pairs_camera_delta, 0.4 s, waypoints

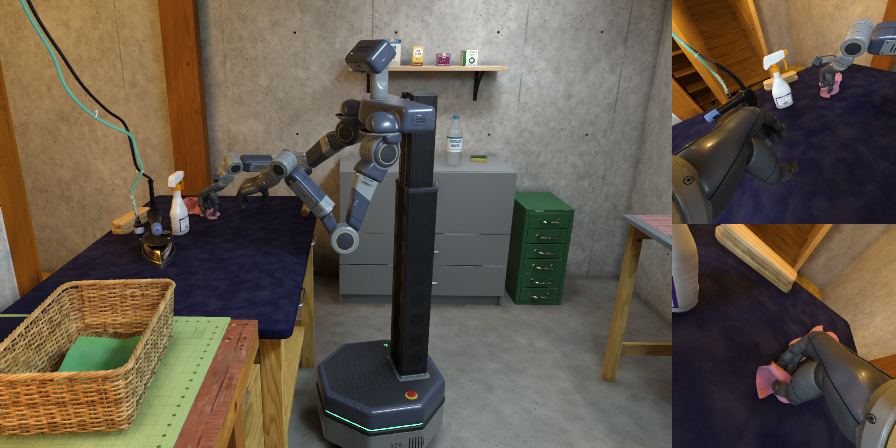R -515 -45 2136, 0 95 31, -97 -7 23, 17, tips 14 28 125, 21 60 126, 4 60 125, -13 61 122, -28 62 109. L -276 -71 1789, -5 71 71, 96 22 -15, 40, tips 15 -19 124, 21 -75 125, 4 -75 125, -13 -75 122, -27 -77 110. Base. Camera 1511, 0 -95 -32

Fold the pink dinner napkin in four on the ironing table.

R: position x=+1 y=+4 z=+2 rotation rx=+0.1 ry=+0.2 rz=-0.4 grip=-17 thumb thumb_x=+0 thumb_y=+9 thumb_z=+0 index index_x=+0 index_y=-12 index_z=-1 middle middle_x=+0 middle_y=-8 middle_z=+0 ring ring_x=+0 ring_y=-8 ring_z=+0 little little_x=+0 little_y=-8 little_z=+0 | L: position x=+0 y=+0 z=+0 rotation rx=+0.0 ry=+0.0 rz=-0.1 grip=+1 thumb thumb_x=+0 thumb_y=+0 thumb_z=+0 index index_x=+0 index_y=+0 index_z=+0 middle middle_x=+0 middle_y=+0 middle_z=+0 ring ring_x=+0 ring_y=+0 ring_z=+0 little little_x=+0 little_y=+0 little_z=+0 | base forward=+0 left=+0 turn_left=+0.0
